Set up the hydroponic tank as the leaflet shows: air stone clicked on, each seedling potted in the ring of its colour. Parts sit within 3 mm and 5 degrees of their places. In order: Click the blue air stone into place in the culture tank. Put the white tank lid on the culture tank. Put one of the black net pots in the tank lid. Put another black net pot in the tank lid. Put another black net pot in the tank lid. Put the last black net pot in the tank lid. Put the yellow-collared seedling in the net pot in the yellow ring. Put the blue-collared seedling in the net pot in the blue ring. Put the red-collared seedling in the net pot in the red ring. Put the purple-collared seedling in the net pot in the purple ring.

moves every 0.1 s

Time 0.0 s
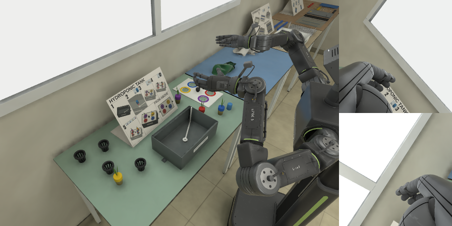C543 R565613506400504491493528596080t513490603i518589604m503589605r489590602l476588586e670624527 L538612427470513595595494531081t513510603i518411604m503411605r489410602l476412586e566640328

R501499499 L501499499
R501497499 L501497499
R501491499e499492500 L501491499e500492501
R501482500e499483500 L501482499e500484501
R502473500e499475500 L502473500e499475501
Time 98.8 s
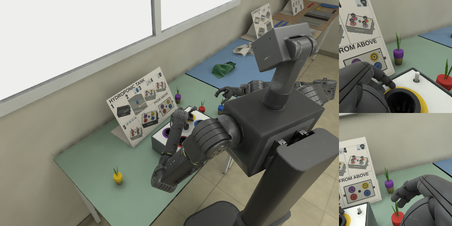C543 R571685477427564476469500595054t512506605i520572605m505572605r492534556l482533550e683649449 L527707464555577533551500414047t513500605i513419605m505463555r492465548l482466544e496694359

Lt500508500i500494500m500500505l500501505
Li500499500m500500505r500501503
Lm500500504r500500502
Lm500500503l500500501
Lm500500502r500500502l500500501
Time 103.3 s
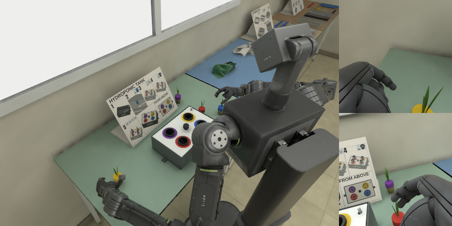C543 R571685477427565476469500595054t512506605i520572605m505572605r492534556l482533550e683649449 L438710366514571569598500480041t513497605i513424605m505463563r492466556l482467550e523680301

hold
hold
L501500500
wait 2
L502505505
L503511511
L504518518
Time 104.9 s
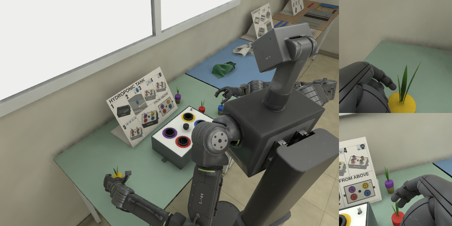C543 R571685477427565476469500595054t512506605i520572605m505572605r492534556l482533550e683649449 L440721377514571569598500480041t513497605i513424605m505463563r492466556l482467550e523686308

hold
hold
Lt500496500i500505500
Lt500490500i500511500
Lt500490500i500511500
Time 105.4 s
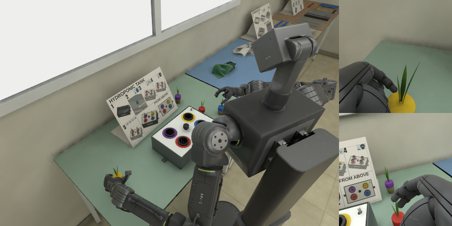C543 R571685477427565476469500595054t512506605i520572605m505572605r492534556l482533550e683649449 L440721378514571569598500480031t513491605i513432606m505463563r492466556l482467550e523687308

Lt500491500i500511500
Lt500491500i500505500
Lt500499500i500502500
Lt500498499i500507499m500500499r500500499l500500499
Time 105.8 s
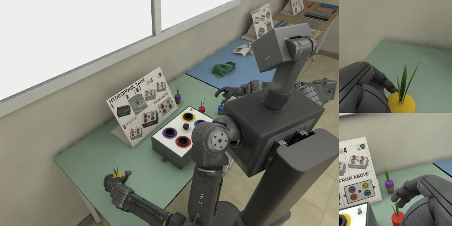C543 R571685477427565476469500595054t512506605i520572605m505572605r492534556l482533550e683649449 L440721377514571569598500480024t513487605i513436606m505464562r492466556l482467550e523687308

Lt500493498i501512497m500500497r500500497l500500498
Lt501489498i502514497l501500498
Lt501488498m500500497r500500497l501500498
Lt501485498i501513498m500500497l501500498
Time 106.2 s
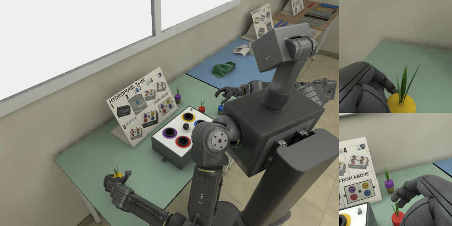C543 R571685477427565476469500595054t512506605i520572605m505572605r492534556l482533550e683649449 L440721377514571569598500480023t512487604i513440605m505463559r492466552l483467548e523687308

Lr500500498l500500498
Li501513497m500500497r499500498l500500498
Li502514497r499500498l500500498
hold
Lm500500498r500499498l500499498
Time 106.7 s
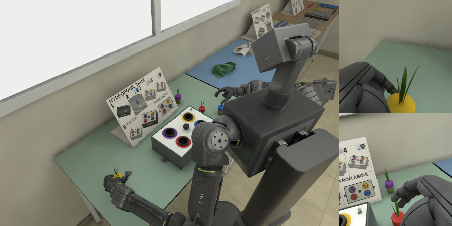C543 R571685477427565476469500595054t512506605i520572605m505572605r492534556l482533550e683649449 L440721377514571569598500480023t512487604i513439606m505463555r491467550l482467545e523687308

L501499499
L501492500
L502482501m500499499r500499499l500499499
L505468505
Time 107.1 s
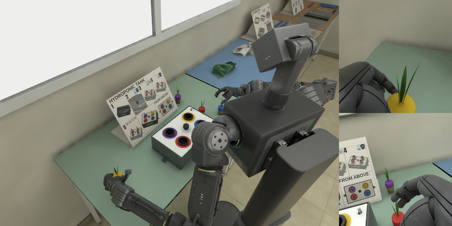C543 R571685477427565476469500595054t512506605i520572605m505572605r492534556l482533550e683649449 L441718378514571569598500480023t512487604i513439606m505463553r492465548l482466543e523686307

L510457510500502500500
L517448517500507500500
L525444525500512500500
L531445533500516500500r500499499
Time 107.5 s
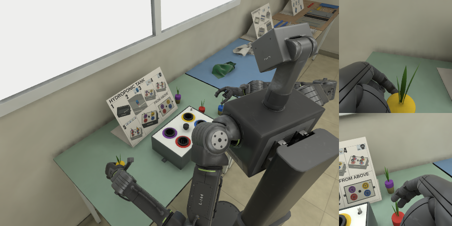C543 R571685477427564476469500595054t512506605i520572605m505572605r492534556l482533550e683649449 L446702383519571568596500473023t512487604i513439606m505462553r492465547l482465543e521684305

L537449538500519500500
L541457544501522500500
L545465547501524500500
L548474550501525499500
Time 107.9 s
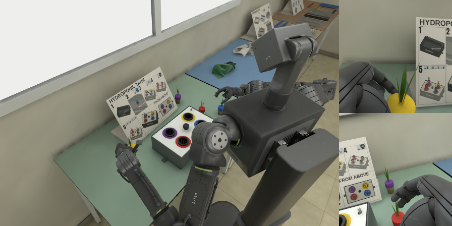C543 R571685477427565476469500595054t512506605i520572605m505572605r492534556l482533550e683649449 L460689397534571562588500452023t512487604i513439606m505462553r492464547l482465543e513681304

L549480552500526499500
L549485553500526499500
L550490553501527500500
L550493552501527500500
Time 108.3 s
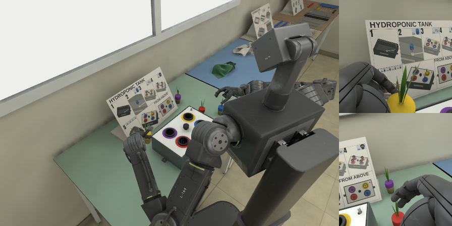C543 R571685477427565476469500595054t512506605i520572605m505572605r492534556l482533550e683649449 L476684414550571550571500429023t512487604i513439606m505462553r492464547l482465543e501680309

L550496552501527500500
L550498553500526500500
L551499554500526500500
L551500554500525500500
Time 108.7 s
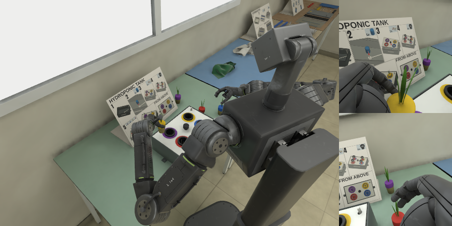C543 R571685477427565476469500595054t512506605i520572605m505572605r492534556l482533550e683649449 L492684430562571533547500412023t512487604i513439606m505462553r492464547l482465543e487679323

L552500554501525500500t502486498
L552501554501523500500e486513573
L553501555501522500500e497516577
L552502554501519500500
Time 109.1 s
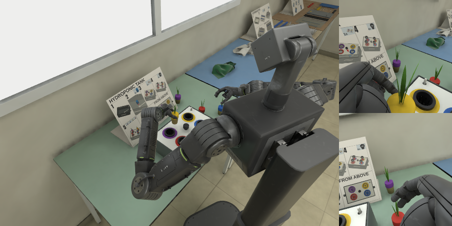C543 R571685477427565476469500595054t512506605i520572605m505572605r492534556l482533550e683649449 L509685447569571517524500403023t513487605i513439606m505462553r492464547l482465543e481682344

L551503552501517500500
L546505546
L540508539500506500500
L530511529
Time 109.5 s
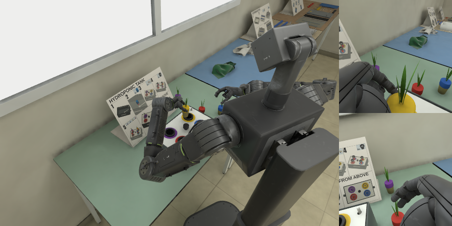C543 R571686477427565476469500595054t512506605i520572605m505572605r492534556l482533550e683649449 L523687461570571508512499401023t513487605i513439606m505462553r492464547l482465543e485686364

L521513519
L511510510
L505506504
hold
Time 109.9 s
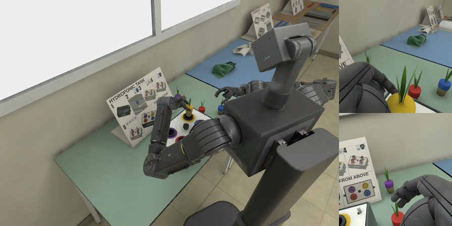C543 R571685477427564476469500595054t512506605i520572605m505572605r492534556l482533550e683649449 L527690465570571508512499401023t513487605i513439606m505462553r492464547l482465543e489688369

hold
hold
L500505500
L500512500
L499521500
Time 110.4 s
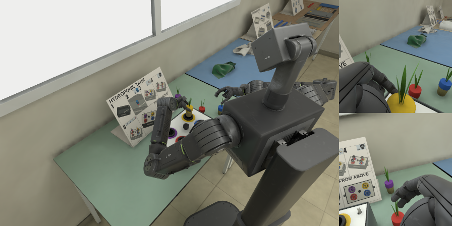C543 R571685477427564476469500595054t512506605i520572605m505572605r492534556l482533550e683649449 L527691465570571508512500401023t513487605i513439606m505462553r492464547l482465543e489688369

L499527499
L500528499
L500527499
L500521498
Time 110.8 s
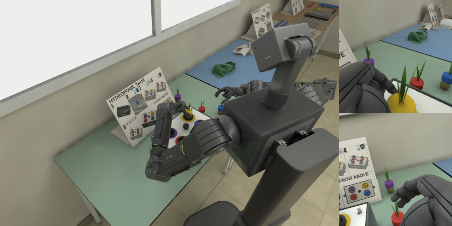C543 R571685477427564476469500595054t512506605i520572605m505572605r492534556l482533550e683649449 L527700466570571508512500401023t513487605i513439606m505462553r492464547l482465543e491690367

L500514498
L500507499
L500503499
hold
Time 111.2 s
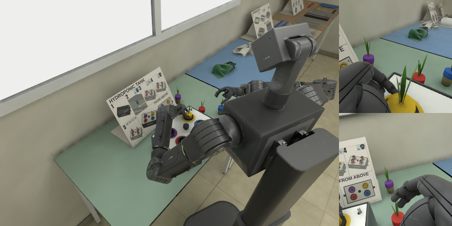C543 R571685477427564476469500595054t512506605i520572605m505572605r492534556l482533550e683649449 L527704466570571508512500401023t513487605i513439606m505462553r492464547l482465543e492691366

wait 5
L500499498
hold
hold
hold
Lt500493499i500507498
Lt500501500i500501500
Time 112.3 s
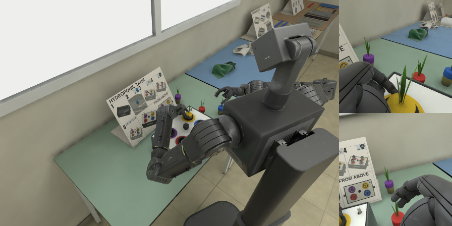C543 R571685477427564476469500595054t512506605i520572605m505572605r492534556l482533550e683649449 L527704465570571508512500401024t513487605i513439606m505462553r492464547l482465543e492691366

Li500499500
Lt500501500i500498500
Lt500501500i500498500
Lt500503500i500498500
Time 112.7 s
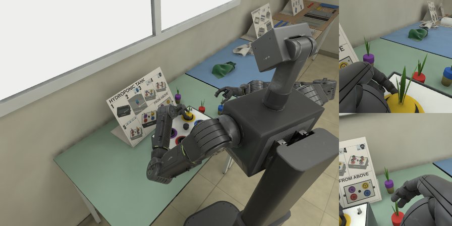C543 R571685477427564476469500595054t512506605i520572605m505572605r492534556l482533550e683649449 L527704465570571508512500401027t513489605i512437606m505462553r492464547l482465543e492691366

Lt500507500i500491500m500501503r500500502l500500502
Lt500510500i500488500m500501506r500501503l500501503
Lt500506500m500501506r500502506l500502505
Lm500500505
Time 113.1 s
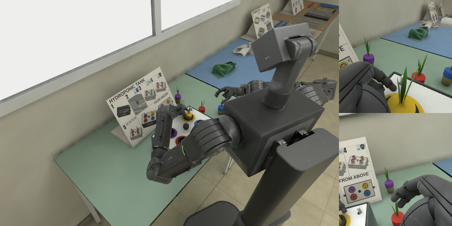C543 R571685477427564476469500595054t512506605i520572605m505572605r492534556l482533550e683649449 L527704465570571508512500401041t513498605i512426606m505464558r492465550l482467546e492691366

Lm500500503r500500503l500500502
Lm500500502r500500502l501500501
Ll501500501
Lm500500501r500500502l500500501
Ll500500501
Ll500500501
hold
Rt500499500i499503501m500496499
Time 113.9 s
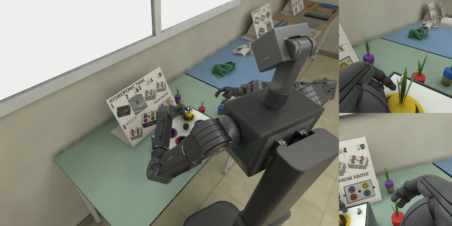C543 R571685477427564476469500595054t512506605i520572605m505572605r492534556l482533550e683649449 L527704465570571508512500401041t513498605i512424606m505464562r492466555l482467550e492691366

Rt500494500i497508501m499484491
Rt500488499i495513499m499469475
Rt500486499i494512498m501471463
Rt500490498i496508498m500484469
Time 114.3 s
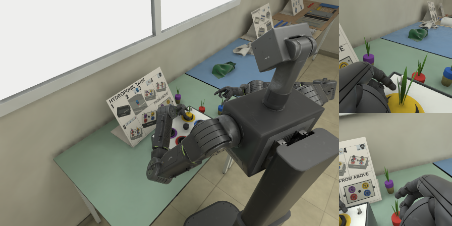C543 R571685477427564476469500595056t512494604i515586605m504541580r492534556l482533550e683649449 L527704465570571508512500401041t513498605i512424606m505464562r492466555l482467550e492691366

Rm501496486
Rm501499495
Rm500500497
Rt500504502i500497501 L499498499
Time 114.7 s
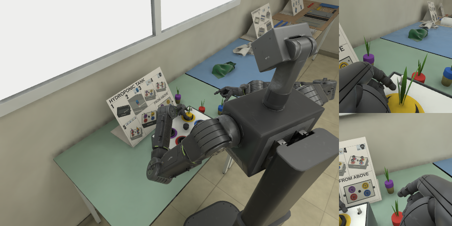C543 R571685477427564476469500595060t512490603i513589604m505536564r492534556l482533550e683649449 L527704465570571508512500401041t513498605i512424606m505464562r492466555l482467550e492691366

Rt500510502i499492502m500500499 L494492498
Rt500512501i499489501 L488485496
Ri500494500 L479475493501497500500
R501500499i500497500 L472467489501493499500
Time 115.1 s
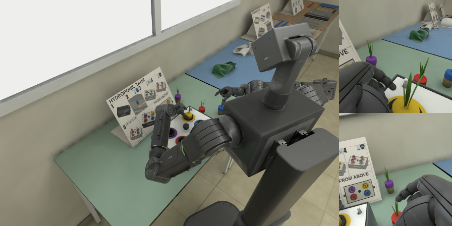C543 R571685477427564476469500595043t512501606i512578605m505537562r492534556l482533550e683649449 L524700465570571509512500401041t513498605i512424606m505464562r492466555l482467550e490689365

R506503504t500496500i500496501 L464462481501487499500
R512505510t500508501i501482500m500500498r500500498l500500498 L458463472501483498500
R522503519500502500500t500499499i500499500m500500499r500500499l500499500 L455470465501479498500e488492456
R531498526500503500500t500497498m500500501r500500501 L453478462502478497500e493493450
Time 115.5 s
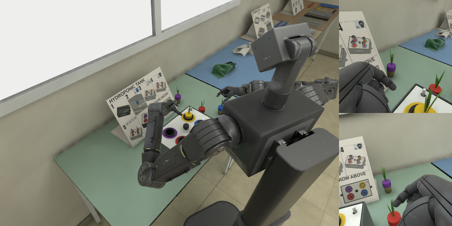C543 R574687480427564476469500595034t513506606i513568606m505537561r492534555l482533549e685647448 L511689458569569521529501404041t513498605i512424606m505464562r492466555l482467550e484686356

R540495533500506500500t500494498i500508499m500500501r500500501l500500501 L453486460502477497500e499494447
R546497538500508500500t500500499 L452491460502476497500
R548508540500509500500t501512501i501487500m500500499r500500499l501501499 L451495459501476497500
R546521538501510500500t500501500i500501500m500500501r500500499l501500500 L450496458501476498500
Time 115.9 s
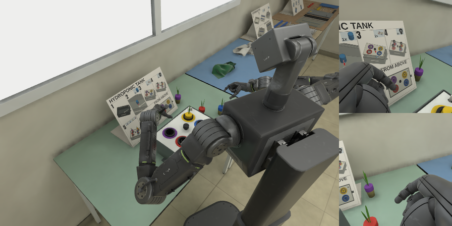C543 R587686491426564482476500597038t513504605i513572605m505537562r492534555l482533550e690638445 L496685447563567540553501415041t513498605i512424606m505464562r492466555l482467550e484684339

R537536531501509500500t500499500i500504500m500500501r500500501 L450496458501478498500
R528546523500509500500r500500501 L451496459501480498500
R518550515500507500500 L456496463501484498500
R510547510500506500500m500500499 L462498468500489499500
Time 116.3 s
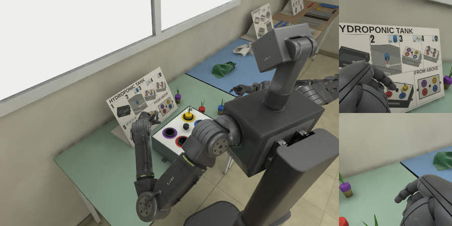C543 R598699501424564489485500599040t513503605i513576605m505537563r492534556l482533550e690641443 L480683435554564554570500429041t513498605i512424606m505464562r492466555l482467550e488681325

R503539506 L472503477
R497530503 L480508484500497500500
R496518501 L489508491
L495506495
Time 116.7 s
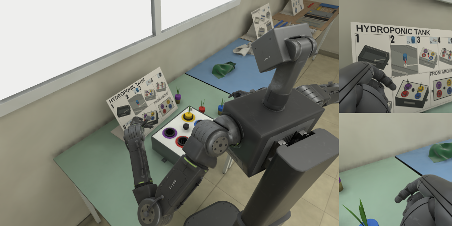C543 R598710502424564491488500599041t513503605i513576605m505537562r492534556l482533550e688650443 L472685429552564557574500433041t513498605i512424606m505464562r492466555l482467550e490680320

hold
hold
hold
R493505498
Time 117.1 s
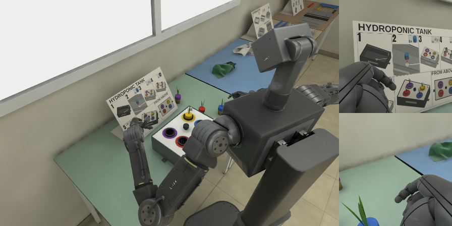C543 R598711502424564491488500599041t513503605i513576605m505537562r492534556l482533550e687651443 L472686428551564557574500433041t513498605i512424606m505464562r492466555l482467550e490680319

R487510497
R480516496
R476519496500500499500
R476520496
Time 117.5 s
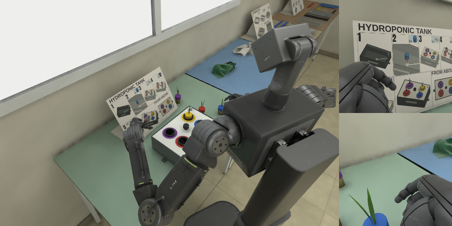C543 R591716502424564491488500599041t513503605i513576605m505537562r492534556l482533550e684657443 L472686429551564557574500433041t513498605i512424606m505464562r492466555l482467550e490680319

R478518496
R483514497
R487511497
hold
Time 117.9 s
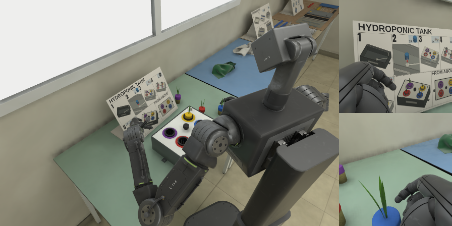C543 R586721501424565491488500599041t513503605i513576605m505537562r492534556l482533550e680664444 L472686429551564557574500433041t513498605i512424606m505464562r492466555l482467550e490680319

R496503498
hold
hold
hold
Rt500503500i500495500
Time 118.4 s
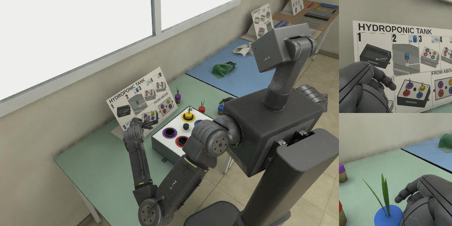C543 R585721501424565491488500599040t513503605i513576605m505537562r492534556l482533550e679665444 L472686429551564557574500433041t513498605i512424606m505464562r492466555l482467550e490680319

Rt500509500i500489500
Rt500510500i500489500
Rt500509500i500489500
Rt500508500i500495500
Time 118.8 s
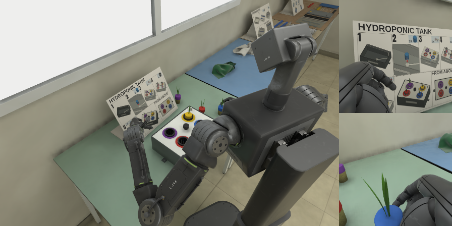C543 R585721501424565491488500599024t513513605i513563606m505537562r492534556l482533550e679665444 L472686429551564557574500433041t513498605i512424606m505464562r492466555l482467550e490680319

Rt500508500i500494500
Rt500501499i500494499r500500499
Rt500505499i501489498m500500498r500500497l500500498
Rt501510498i502485497m500500497
